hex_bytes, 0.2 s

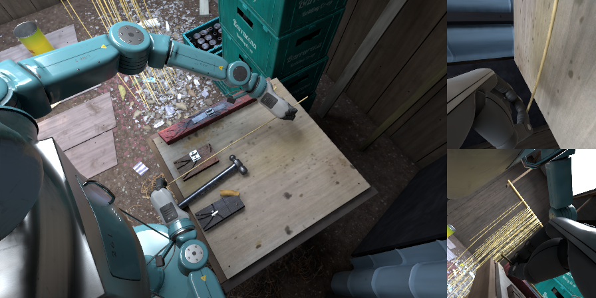R -194 725 237, -24 68 69, -40 -72 57, 0, tips 15 38 125, 21 48 125, 4 52 127. L 187 726 493, 65 67 37, -53 4 85, 0, tips 17 -40 107, 19 -51 108, 6 -44 67. Camera 785, -3 90 44, 100 3 0

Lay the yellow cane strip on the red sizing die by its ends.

8279629558047E081EFFF8008008008008008008008008007E198A7D982280281DFFF800800800800800800800800800
